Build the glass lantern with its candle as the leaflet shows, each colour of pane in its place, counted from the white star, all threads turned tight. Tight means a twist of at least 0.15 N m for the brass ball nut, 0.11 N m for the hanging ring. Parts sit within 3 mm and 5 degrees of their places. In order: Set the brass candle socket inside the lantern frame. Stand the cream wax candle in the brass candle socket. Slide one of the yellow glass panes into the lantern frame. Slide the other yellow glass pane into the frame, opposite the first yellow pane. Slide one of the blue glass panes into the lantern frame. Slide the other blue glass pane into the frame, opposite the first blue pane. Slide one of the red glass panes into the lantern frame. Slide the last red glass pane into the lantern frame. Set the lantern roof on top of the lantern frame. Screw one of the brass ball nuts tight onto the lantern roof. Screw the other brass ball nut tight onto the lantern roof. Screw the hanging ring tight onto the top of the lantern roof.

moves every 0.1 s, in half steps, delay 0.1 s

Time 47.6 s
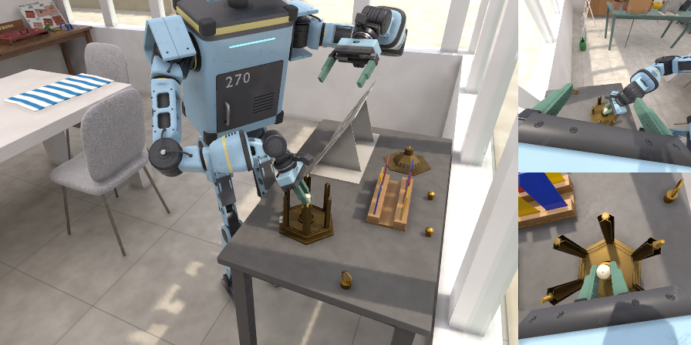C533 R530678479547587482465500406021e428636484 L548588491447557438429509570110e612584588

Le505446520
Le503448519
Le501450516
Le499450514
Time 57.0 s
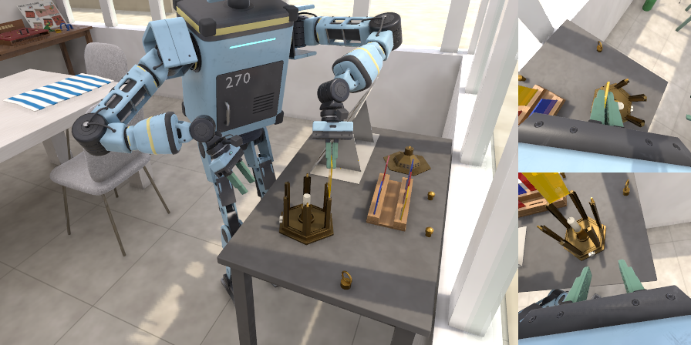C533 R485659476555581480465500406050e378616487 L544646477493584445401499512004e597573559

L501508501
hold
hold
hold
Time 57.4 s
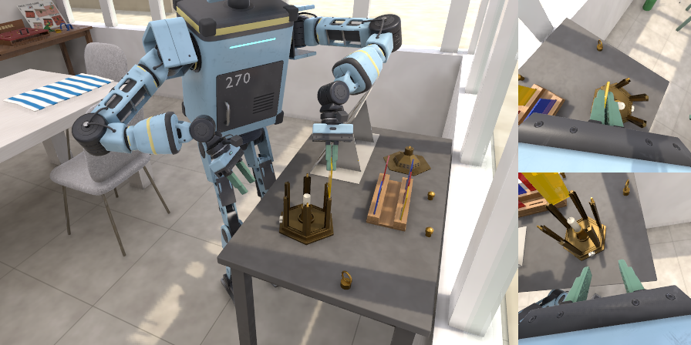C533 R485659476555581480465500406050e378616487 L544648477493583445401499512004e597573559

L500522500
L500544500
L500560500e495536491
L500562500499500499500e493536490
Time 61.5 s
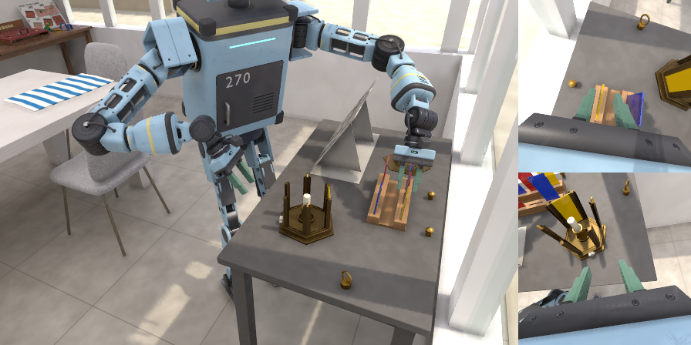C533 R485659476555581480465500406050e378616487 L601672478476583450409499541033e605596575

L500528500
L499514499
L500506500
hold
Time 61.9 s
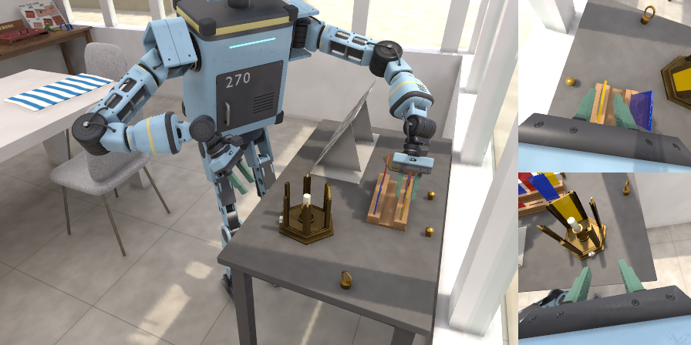C533 R485659476555581480465500406050e378616487 L601677478476583450409499541033e604598575

L501500501500500500468
hold
hold
hold
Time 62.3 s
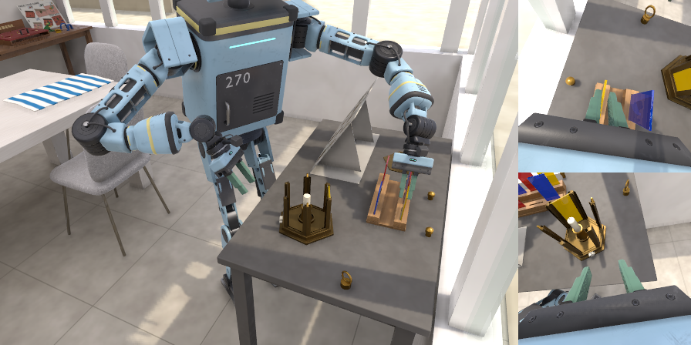C533 R485659476555581480465500406050e378616487 L601677478476583450409499541006e605598575

hold
hold
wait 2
L499474499
L496446498
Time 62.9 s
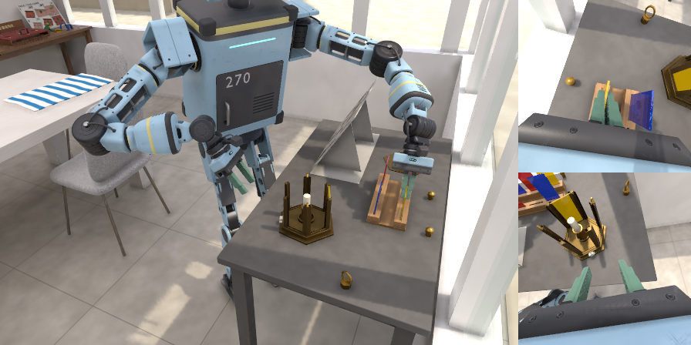C533 R485659476555581480465500406050e378616487 L601677478476583450409499541004e605598575

L487424495500498500500e515446508
L472422493501496501500e511440503
L458416487500494500500
L448412482500492500500
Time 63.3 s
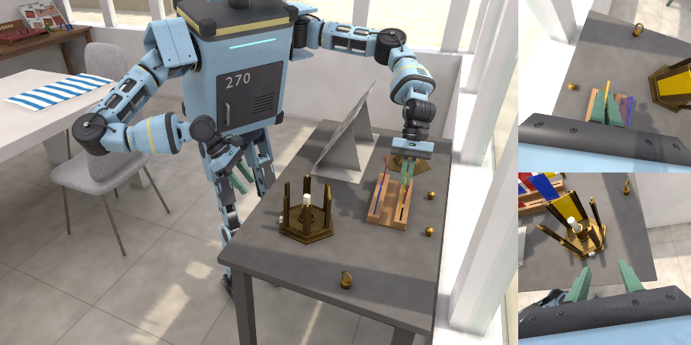C533 R485659476555581480465500406050e378616486 L596658476478583449408499539004e607585576

L443414482500492500500
L441414481500492500500
L436418480501492501500
L427426480501492501500
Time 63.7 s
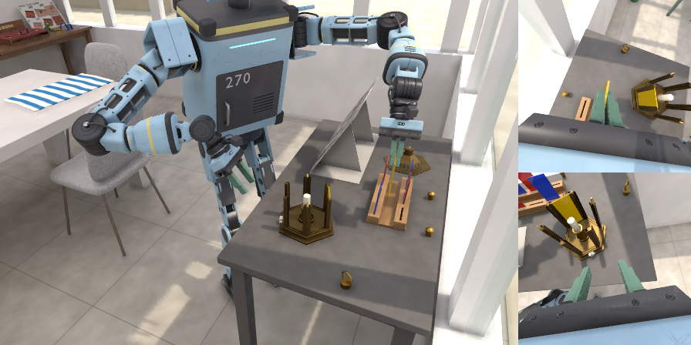C533 R485659476555581480465500406050e378616486 L584640472481583448405499533004e606571574

L416444479500492500500e473442468
L407462479500490500500e465444462
L400480483500490500500e459456456
L397490489500492500500e457462456
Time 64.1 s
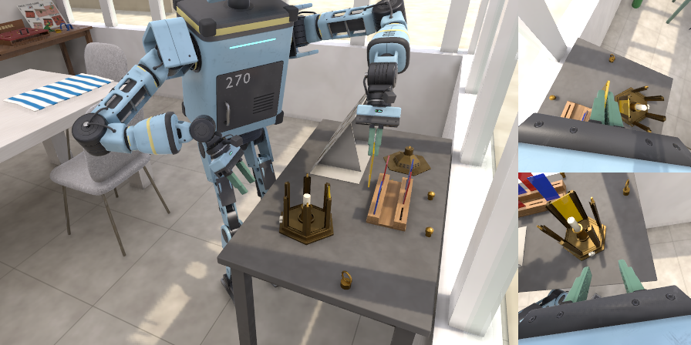C533 R485659476555581480465500406050e378616487 L564631468485583447403499526004e599560566

L397502500500492500500
L396502508500492500500
L396502517500492500500
L397506524501492501500
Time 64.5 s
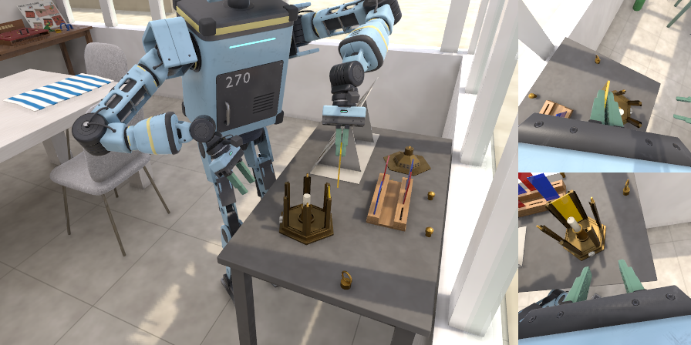C533 R485659476555581480465500406050e378616487 L542632470489584446402500521004e589554557

L400514530501492501500
L401520531500492500500e454494461
L404526534500492500500e449502457
L409528532500492500500e449512457
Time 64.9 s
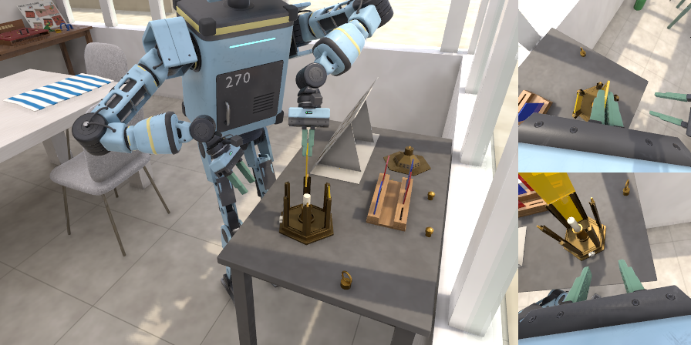C533 R485659476555581480465500406050e378616487 L524635476492584446401500516004e582553551

L435534524501494501500e463522466
L461532514499496501500e476522476
L484522506
L494508503
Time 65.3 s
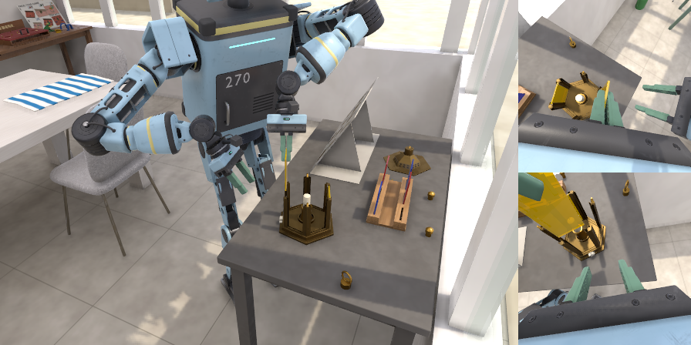C533 R485659476555581480465500406050e378616487 L511642480493584446401500511004e573557543

hold
hold
hold
L503504500501500501500
L506510500
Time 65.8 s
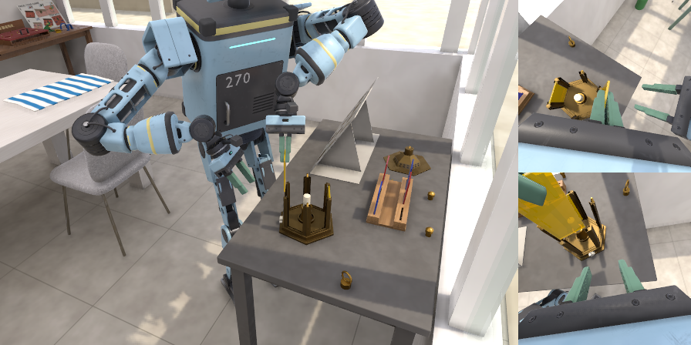C533 R485659476555581480465500406050e378616487 L511642480493584446401499512004e573557543

L506512500
L503510500
L500510500
L500512500
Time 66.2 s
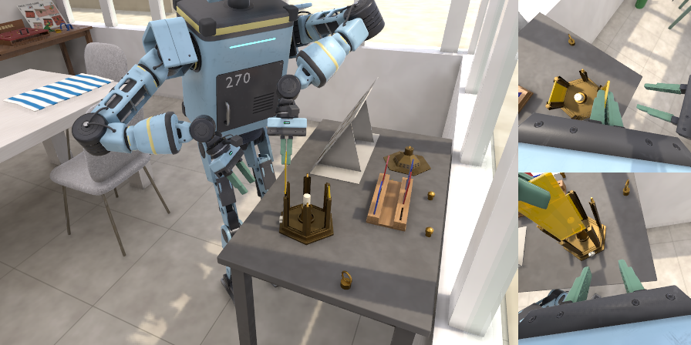C533 R485659476555581480465500406050e378616487 L512644480493584446401499511004e574559543

L500512500
L500512500
L499512501
L500510500
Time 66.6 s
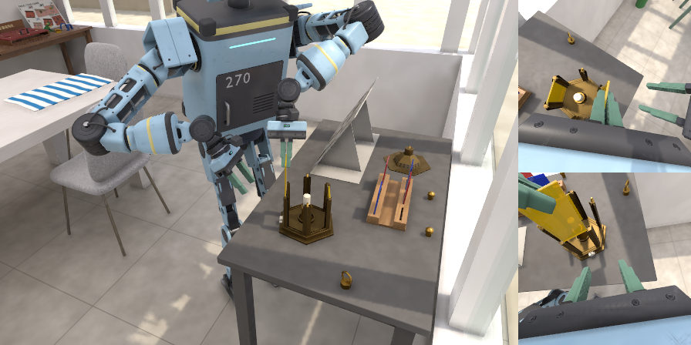C533 R485659476555581480465500406050e378616487 L512647480493584446401499511004e574561542

L500504500
hold
hold
L500504500
L500522500
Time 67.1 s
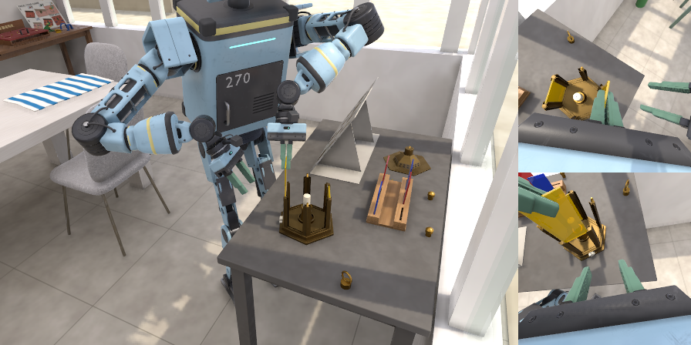C533 R485659476555581480465500406050e378616487 L512648481493584446401499512004e574562542

L500544500e496528490
L500558500e493540487
L499564501e495548488
L500566500e495552491
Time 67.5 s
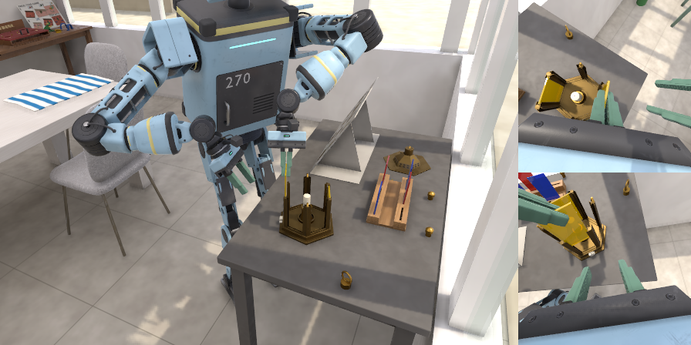C533 R485659476555581480465500406050e378616486 L512657481493584446401499511004e573570540

L500564500e495552491
L500554500e495544494
L499544501e496534496
L500528500
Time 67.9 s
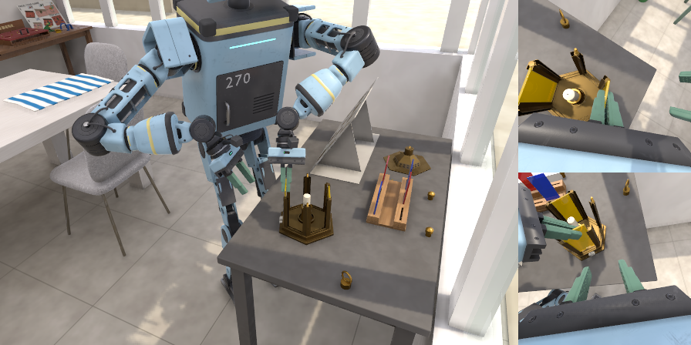C533 R485659476555581480465500406050e378616486 L511670481493584446401499512004e572579538

L501522501
L500508500
hold
hold
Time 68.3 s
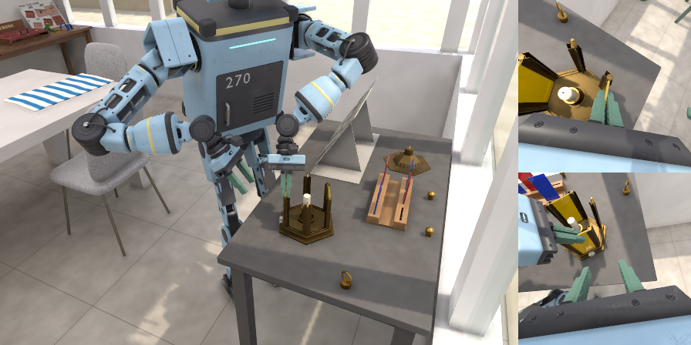C533 R485659476555581480465500406050e378616486 L511674481493584446401499511004e572582538

L500502500501500501514
hold
hold
hold
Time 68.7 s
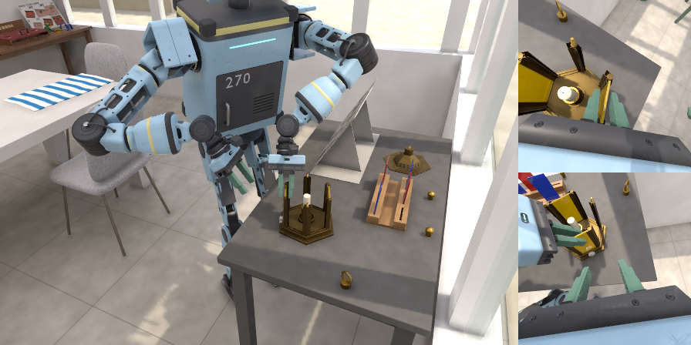C533 R485659476555581480465500406050e378616486 L511674481492584446401498511018e572582538

L500494500
L500470500
L504442496499500499515e505450506
L522426480499504499500e514434512
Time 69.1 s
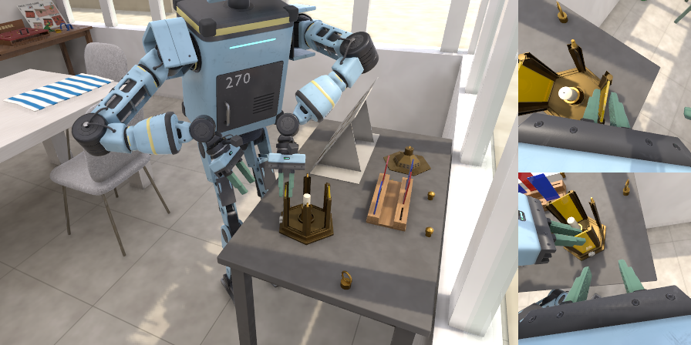C533 R485659476555581480465500406050e378616486 L511670481492584446401498511018e573577539

L544424462497506500500e522432521
L564434449497508500500e526440525
L575438442496510501500e523444525
L582452441496510501500e530472527
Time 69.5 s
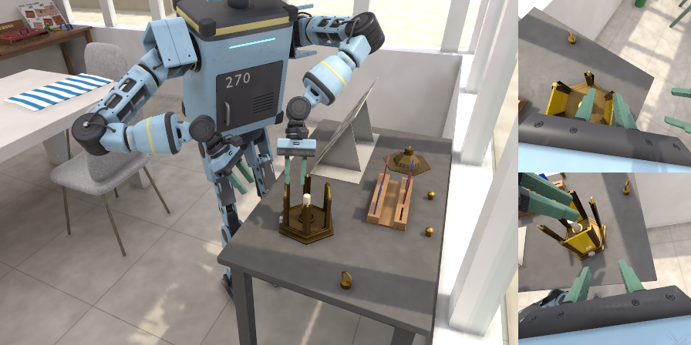C533 R485659476555581480465500406050e378616487 L522655472490583445401499516033e577564543

L589462443496510501500e536494527
L596474450497510500500e536506527
L601490462497510500500e544528530
L604496486496510501500e555532542
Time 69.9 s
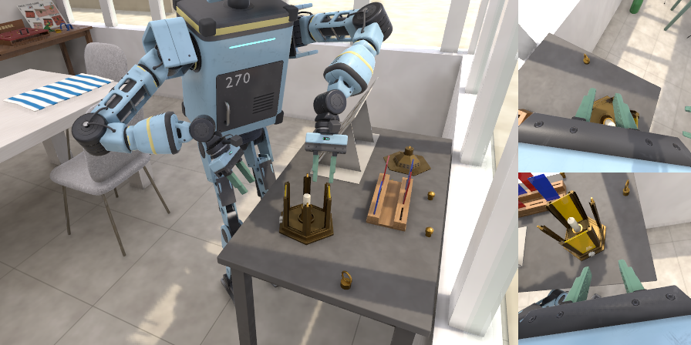C533 R485659476555581480465500406050e378616487 L541648460485581444403499523033e586565549

L606502514496510501500
L597508541496512501500
L587518559497512500500
L579534569497510500500
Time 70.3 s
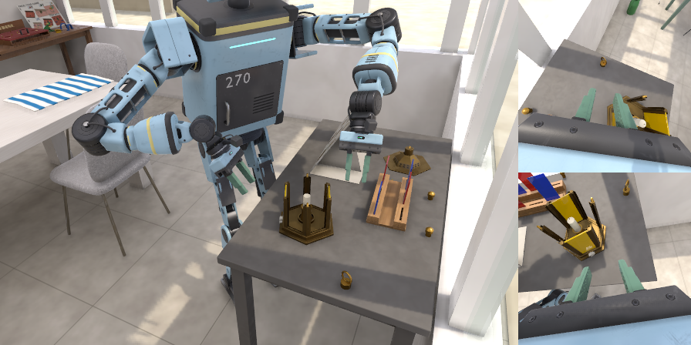C533 R485659476555581480465500406050e378616487 L562649465480579443405498531033e599571563

L572546570497510500500
L565558568496510501500
L558560563496510501500
L546550553497508500500
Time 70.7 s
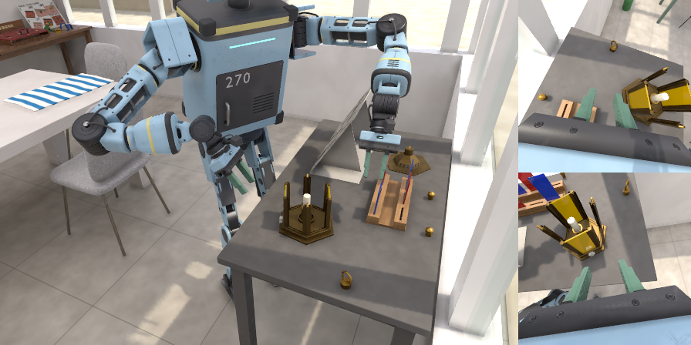C533 R485659476555581480465500406050e378616487 L577659479475577442407499538033e609581579

L534536537
L518518519500502500500e506510516
hold
hold
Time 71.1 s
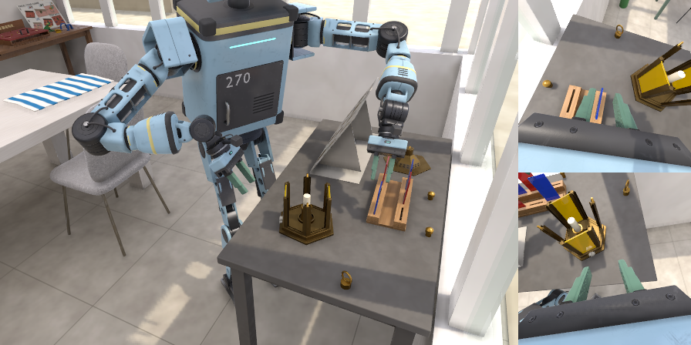C533 R485659476555581480465500406050e378616486 L583665486473577442409499540033e611584584

hold
L499526499
L497548497
L497554497
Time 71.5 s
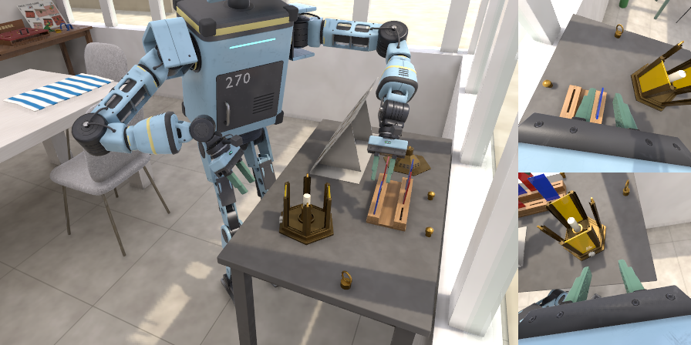C533 R485659476555581480465500406050e378616486 L583669486473577442409499541033e610587582

L501542499
L500526503
L499510501
hold
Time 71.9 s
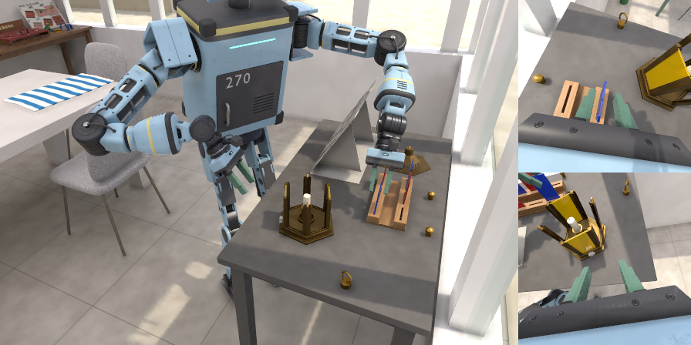C533 R485659476555581480465500406050e378616486 L583676486473577442409499540033e609591581

L500500500500500500468
hold
hold
hold
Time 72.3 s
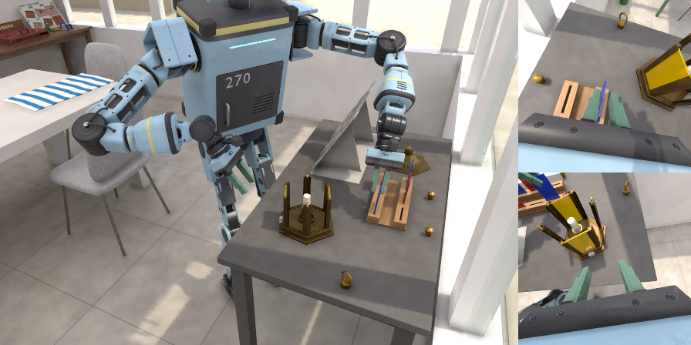C533 R485659476555581480465500406050e378616486 L583676486473577442409499540010e609591581

hold
hold
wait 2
L500474500
L500446500
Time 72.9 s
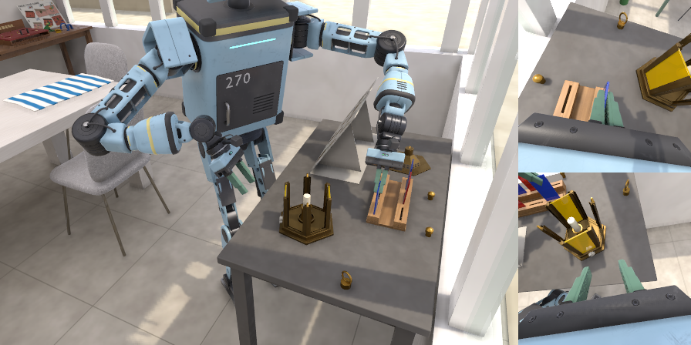C533 R485659476555581480465500406050e378616486 L583676486473577442409499540004e609591581

L501424499500492500500
L503422500500482500500
L503418497500474500500e504438513
L501420499501468501500
